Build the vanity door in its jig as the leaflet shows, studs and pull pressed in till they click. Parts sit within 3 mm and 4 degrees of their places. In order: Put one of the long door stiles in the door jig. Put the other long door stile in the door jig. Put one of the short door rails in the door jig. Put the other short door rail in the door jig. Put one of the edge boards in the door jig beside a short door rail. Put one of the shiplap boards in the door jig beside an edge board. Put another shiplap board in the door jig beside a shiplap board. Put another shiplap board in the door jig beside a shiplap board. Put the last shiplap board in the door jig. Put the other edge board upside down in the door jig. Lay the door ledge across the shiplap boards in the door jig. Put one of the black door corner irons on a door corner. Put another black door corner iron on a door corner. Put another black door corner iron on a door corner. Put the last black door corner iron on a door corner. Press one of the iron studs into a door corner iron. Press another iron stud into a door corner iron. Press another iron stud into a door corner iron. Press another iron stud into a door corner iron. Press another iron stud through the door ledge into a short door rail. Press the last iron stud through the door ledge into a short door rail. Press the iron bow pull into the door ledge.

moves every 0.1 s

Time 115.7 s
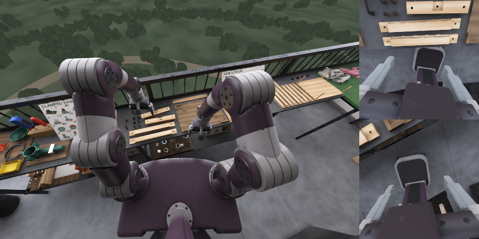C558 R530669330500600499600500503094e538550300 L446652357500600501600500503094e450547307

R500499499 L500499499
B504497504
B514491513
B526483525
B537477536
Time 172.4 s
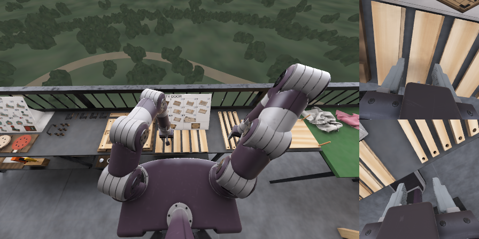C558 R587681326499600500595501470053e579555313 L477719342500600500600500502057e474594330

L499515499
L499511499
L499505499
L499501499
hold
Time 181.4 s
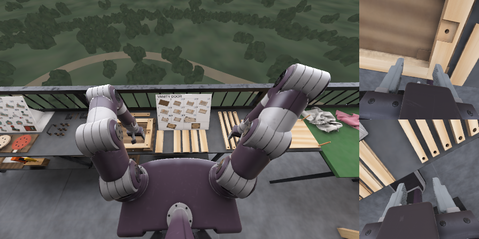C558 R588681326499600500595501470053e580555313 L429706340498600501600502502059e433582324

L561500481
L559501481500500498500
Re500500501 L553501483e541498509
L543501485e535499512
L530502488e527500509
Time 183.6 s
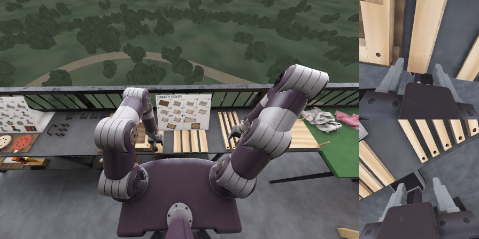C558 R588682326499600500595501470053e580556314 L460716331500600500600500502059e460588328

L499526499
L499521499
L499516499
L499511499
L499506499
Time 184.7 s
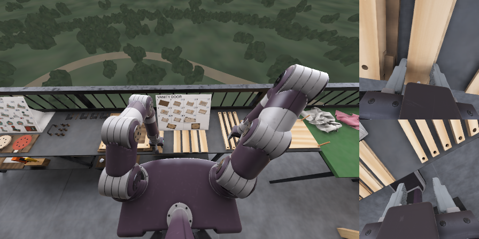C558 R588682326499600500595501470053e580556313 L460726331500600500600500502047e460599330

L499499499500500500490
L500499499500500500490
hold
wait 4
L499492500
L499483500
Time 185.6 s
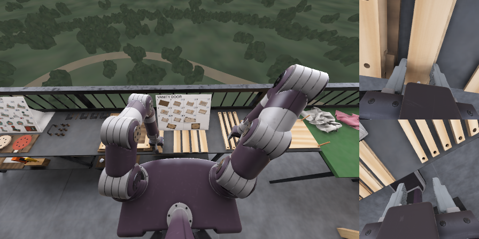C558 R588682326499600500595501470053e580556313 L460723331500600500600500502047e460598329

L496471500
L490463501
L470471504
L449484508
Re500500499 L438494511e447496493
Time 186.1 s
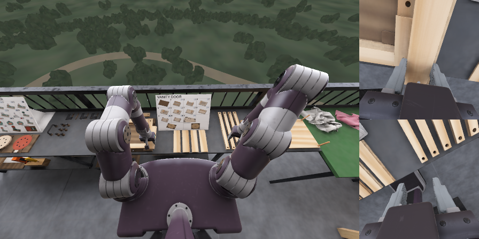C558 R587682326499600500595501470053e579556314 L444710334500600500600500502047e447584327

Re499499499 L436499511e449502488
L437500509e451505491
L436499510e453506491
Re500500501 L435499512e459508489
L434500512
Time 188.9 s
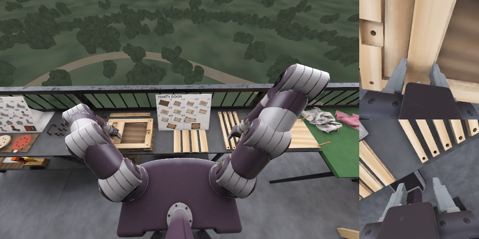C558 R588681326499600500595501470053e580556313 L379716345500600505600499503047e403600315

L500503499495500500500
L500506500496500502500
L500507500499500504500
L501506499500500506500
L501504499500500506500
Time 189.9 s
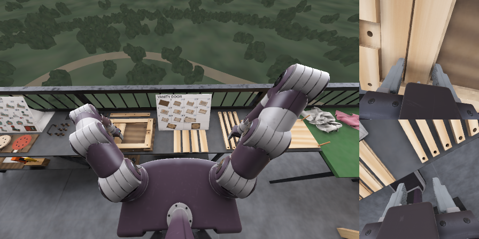C558 R588681326499600500595501470053e580556313 L378720345492600500600508503057e406603318

hold
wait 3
L500498508
L500498516
L499498521
L497498522
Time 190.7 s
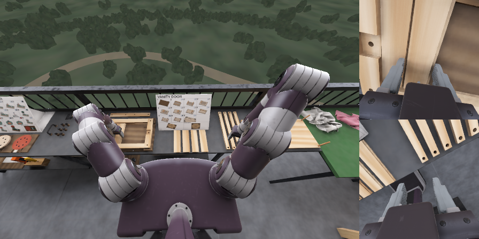C558 R588681326499600500595501470053e580556313 L378720351493600500600507503057e407605320

L496498516
L495499507
hold
L499499500
hold
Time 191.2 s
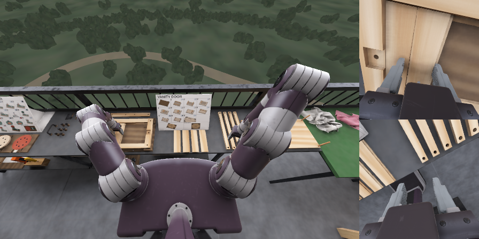C558 R588681326499600500595501470053e580556313 L376720356493600500600507503057e407608322

hold
L500491499
L501482499500500500503
L507471498
L518465495
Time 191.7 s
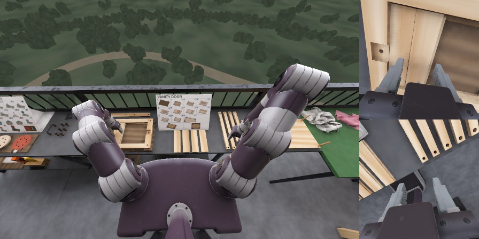C558 R588681326499600500595501470053e580556313 L379711356492600501600508503060e408601321

L538474491
L557489488501500499500
L566498486
L567500485500500498500
L568500484500500497500
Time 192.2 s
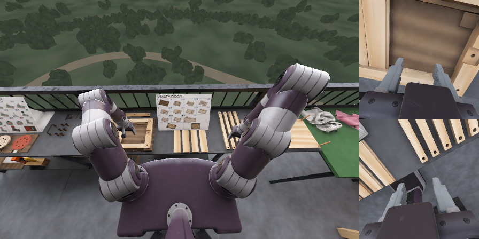C558 R588682326499600500595501470053e580556313 L410706349493600502600506503060e423586323

L567500484
L567501484500501497500
L566501485
L567501485500500497500
L568501484
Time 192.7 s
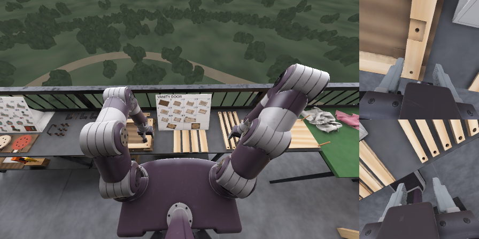C558 R588682326499600500595501470053e580556313 L446707343497600502600503503060e446583323

L568502483499500497500
L567502483
L566502483499500498500
L564501484499500498500
L558501485
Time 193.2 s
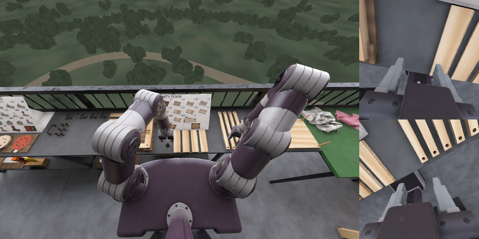C558 R587682326499600500595501470053e579556313 L481707335498600501600502503060e473583319

L550501487499500498500
L536500490
L522500493
L511500497
hold
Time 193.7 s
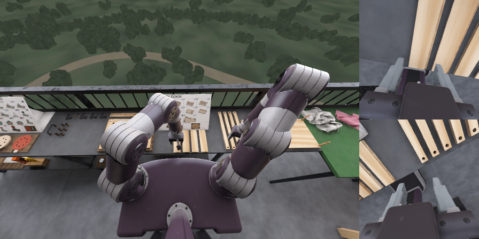C558 R587682326499600500595501470053e579556313 L495708332499600500600501503060e485584315

hold
hold
hold
hold
L498499499
hold
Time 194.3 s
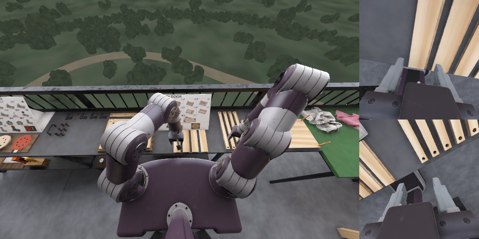C558 R587682326499600500595501470053e579556313 L495708332500600500600500503060e485584315

hold
hold
L499506499
L499513499500501500500
L500522498
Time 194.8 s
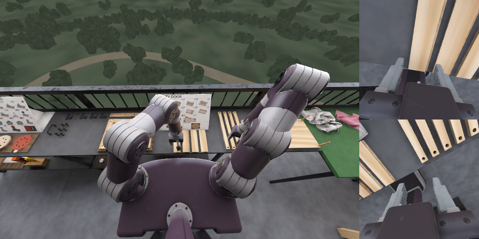C558 R587682326499600500595501470053e579556314 L495712332500600500600500502060e485587316

L500528499
L499527499
L499521499
L500515499
L500511499
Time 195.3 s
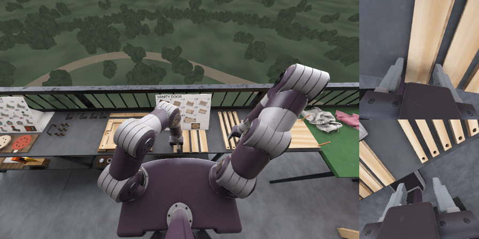C558 R587682326499600500595501470053e579556313 L495724332500600500600500502060e487599319

L499505499
L499501499
hold
hold
L499499499500500499460
L499499499500500499460
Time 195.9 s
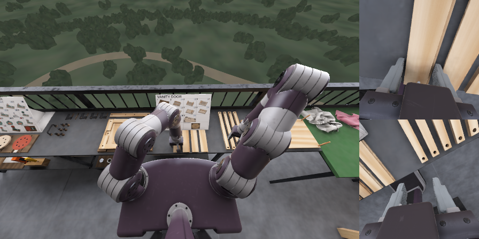C558 R587682326499600500595501470053e579556313 L495725332501600500600499502048e487600319

L499499499500500500460
L499500500500500500490
L499500500500500500490
L499500499500500500490
L499500499
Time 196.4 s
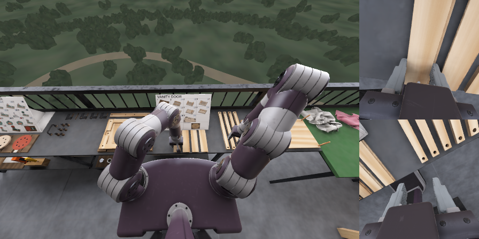C558 R587682326499600500595501470053e579556313 L495725332501600500600499502047e487600319

hold
hold
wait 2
L499493499
L499484499
L498471500
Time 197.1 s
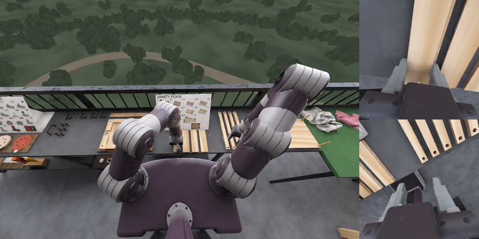C558 R587682326499600500595501470053e579556313 L495722332501600500600499502047e487597318

L492463500
L472467503
L452475506
L441484508
L438489508
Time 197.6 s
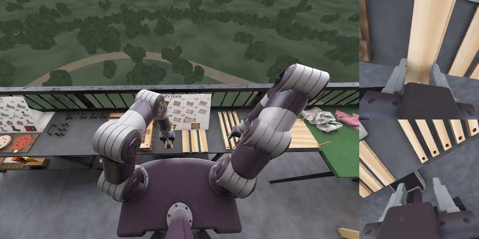C558 R587682326499600500595501470053e579556314 L477707335501600500600499501047e471582319

L437492507
L437493507
L436495508
L436497508
L436500508
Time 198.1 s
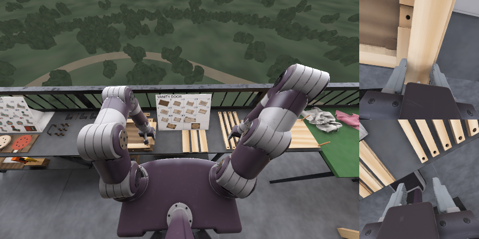C558 R588682326499600500595501470053e580556313 L444704339501600500600499502047e445580321

L436503508
L436506508
L437508508
L437509508
L438510508
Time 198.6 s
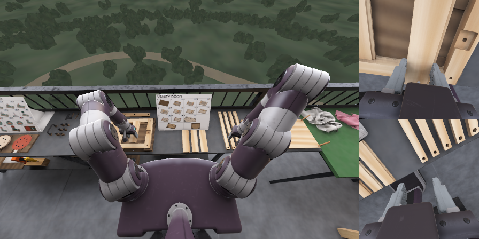C558 R588681326499600500595501470053e580556313 L410707344501600499600499502047e422586319

L446509507501500501500
L456509505
L472510503
L487511501
L495507500
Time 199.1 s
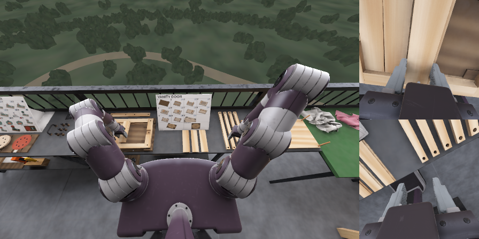C558 R588681326499600500595501470053e580556313 L391713346501600500600499502047e411596318

hold
hold
hold
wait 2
L501499500
hold
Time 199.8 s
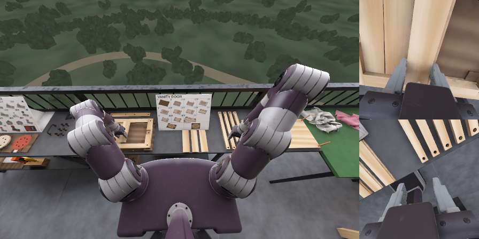C558 R588681326499600500595501470053e580556313 L390714346500600500600500502047e411596318

hold
hold
L501500498503500500500
L501502497505500500500
L500503497504500500500
L500504497502500500500
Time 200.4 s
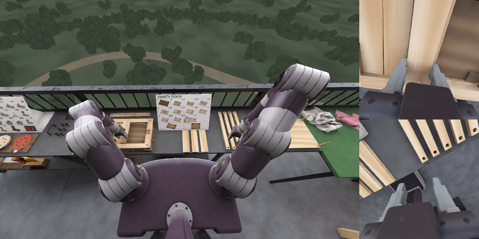C558 R588681326499600500595501470053e580556313 L391715346500600505600500502047e410596317

L500503497
L500502497
L500502498498500500500
L500504499495500500500
L500506500496500502500
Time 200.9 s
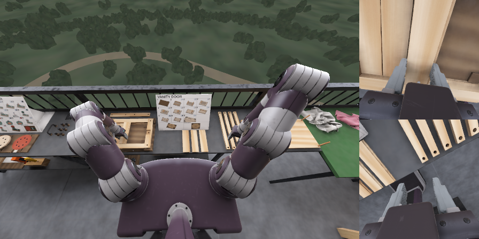C558 R588681326499600500595501470053e580556313 L390717345500600502600500502047e410599318

L500507500499500504500
L500506499500500505500
L501504499500500505500
L501501499501500504500
L501500499
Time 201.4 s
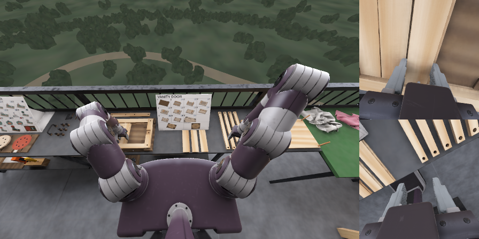C558 R588681326499600500595501470053e580556313 L390720345492600501600508502047e413601319

L500500500500500500500
hold
hold
L500500499500500500510
hold
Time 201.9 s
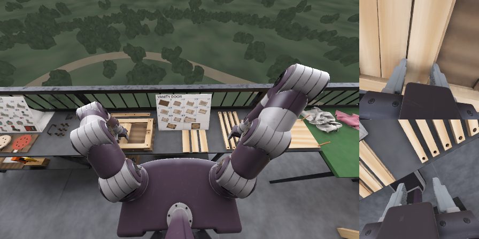C558 R588682326499600500595501470053e580556313 L390720345492600500600508502056e413601319

hold
hold
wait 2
L500498508
L500497517
L499498522
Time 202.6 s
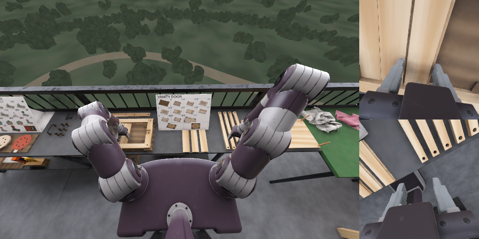C558 R588681326499600500595501470053e580556314 L390720349492600500600508502057e414602321

L497499523
L496499516
L495499507
hold
L499498500
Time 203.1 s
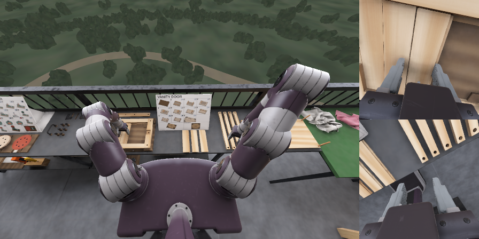C558 R588681326499600500595501470053e580556313 L388720356492600500600508502057e414605323

hold
hold
L500492499
L501484499500500500503
L505473498
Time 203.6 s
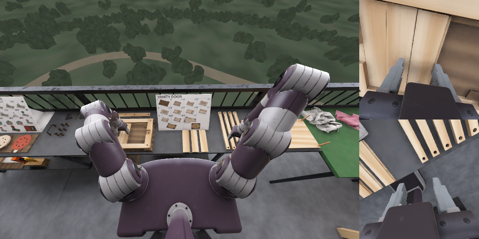C558 R588681326499600500595501470053e580556313 L389716356492600500600508502059e414602323

L513466496
L532474493501500499500
L552488489
L562496486
L563499486500500498500
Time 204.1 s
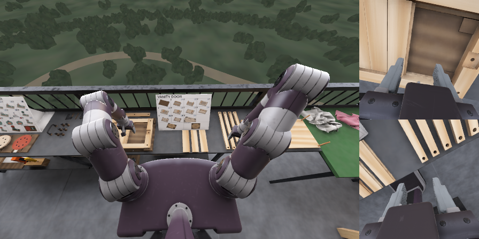C558 R588681326499600500595501470053e580556313 L409706353492600502600508502060e426587322

L563501486
L563501486500500498500
L564501486500500497500
L563501485
L564501485500500497500
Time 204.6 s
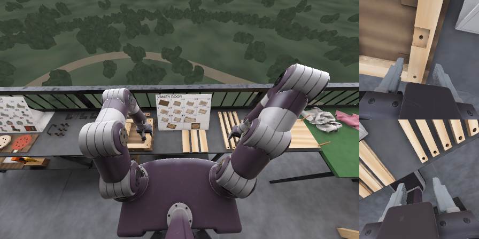C558 R588682326499600500595501470053e580556313 L443707346495600502600505502060e448584322

L564501485
L563501486
L563501486500500497500
L563501485
L562501485499501498500
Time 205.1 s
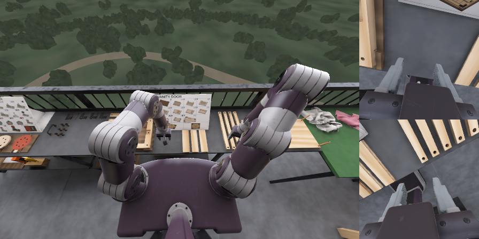C558 R587682326499600500595501470053e579556313 L477707339497600502600502502060e472584318

L563501486499501498500
L561501486499500498500
L553501487
L544500489499500498500
L531500492
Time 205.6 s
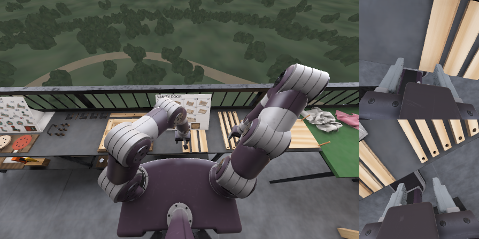C558 R587682326499600500595501470053e579556313 L507708333498600501600502502060e491586311

L520500495
L510499498
hold
hold
hold
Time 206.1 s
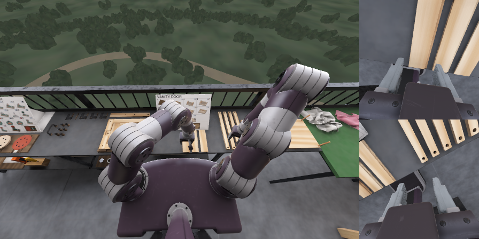C558 R587682326499600500595501470053e579556313 L513708332499600500600501502060e494587310

L500500499
L500501499
L499505499
L499512499
L499522500500500499500
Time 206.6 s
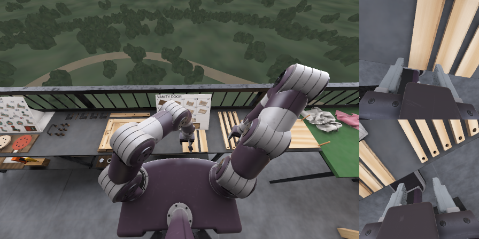C558 R587682326499600500595501470053e579556314 L513711332499600500600501502060e495590311

L499528500
L499526500
L500521499
L500516499
L499511499
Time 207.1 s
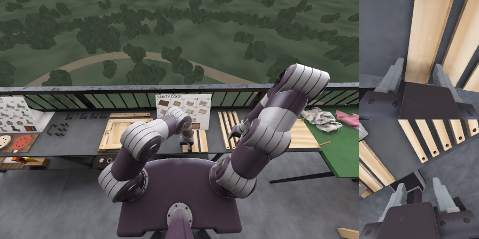C558 R587682326499600500595501470053e579556313 L513724332500600500600500502060e496602313

L499505499
hold
hold
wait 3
L498499500
hold
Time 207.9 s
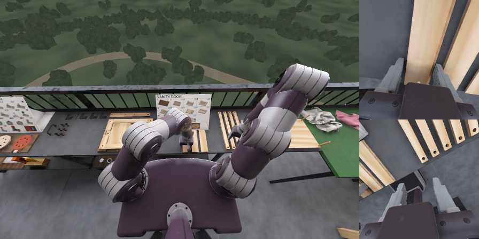C558 R587682326499600500595501470053e579556313 L513725332500600500600500502060e496603313

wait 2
L499499499500500500460
L499499499500500500460
L500500499500500500460
L500500499500500500490
L499500499500500500490
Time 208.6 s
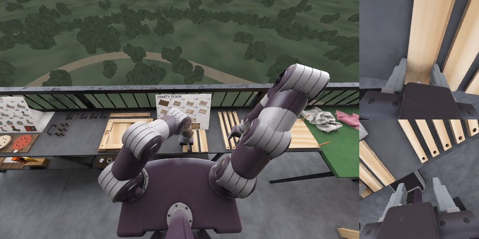C558 R587682326499600500595501470053e579556314 L513725332500600500600500502047e497603313

L499500499500500500490
hold
hold
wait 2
L499492499
L498483499
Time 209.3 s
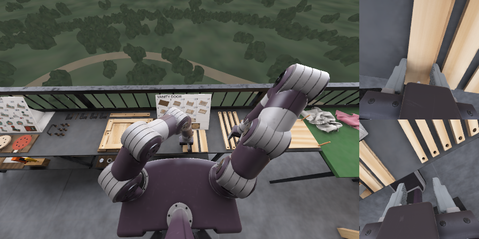C558 R587682326499600500595501470053e579556313 L513723332500600500600500502047e496602313

L495470499
L488462498
L468470496
L447484494
L436495493e461489508
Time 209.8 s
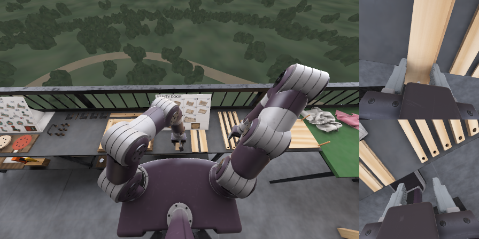C558 R587682326499600500595501470053e579556314 L496710331501600500600499502047e487587313

L433499493e457494507
L433500494
L434500495
Re501500500 L434500499500500500500e448500503
L433501503
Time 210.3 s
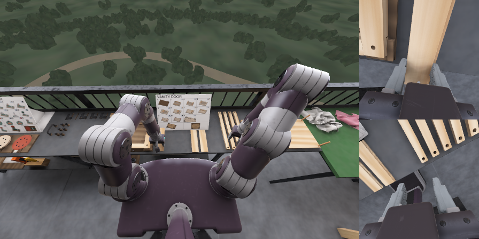C558 R588682326499600500595501470053e580556313 L461710330502600500600498502047e461585316

L434501508
L433501511
L434501516
L436501519
L437501521
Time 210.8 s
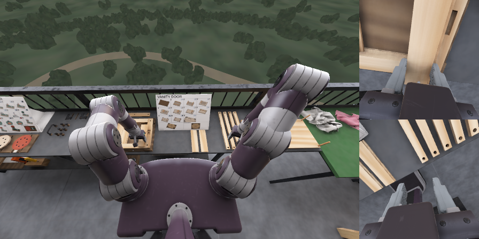C558 R588682326499600500595501470053e580556313 L426711338502600500600498502047e435587316

L438501521
L444501518
L454502515
L470506510
L485509505
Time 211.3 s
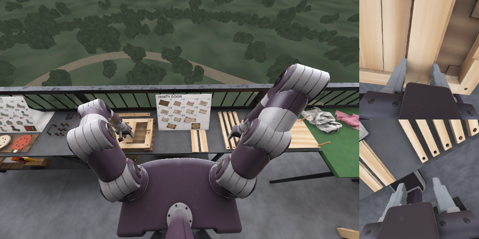C558 R588681326499600500595501470053e580556313 L403713346501600499600499502047e420594317

L495506501
hold
hold
hold
hold
L500501500503500500500
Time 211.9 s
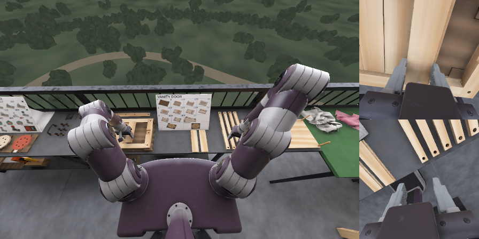C558 R588681326499600500595501470053e580556313 L402714346500600500600500502047e419596317

L499503500506500501500
L499504499505501501500
L500504499
L500503498501500500500
L500502497
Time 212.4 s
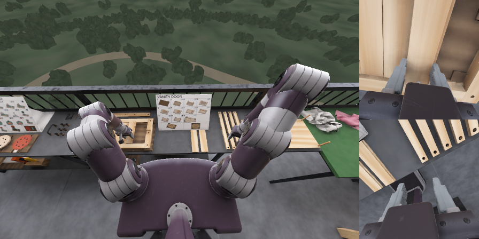C558 R588681326499600500595501470053e580556313 L402716346499600506600501501047e419597316

L500502498498500500500
L500504499495500500500
L500506500496500502500
L500507500499500504500
L500506499500500505500
